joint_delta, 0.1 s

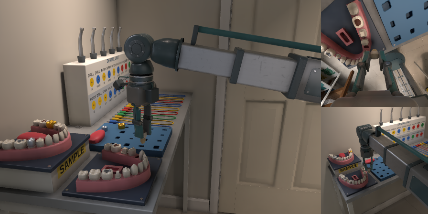R joints -1 99 112 112 0 -99 27, 724 9 959, 0 -1 -100, -44 -90 1, 21. Torso joints 584. Base. Camera 538 674 1241, 19 -94 -30, -98 -20 -1

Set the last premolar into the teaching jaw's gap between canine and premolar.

R480481503503502519548499 B500500500
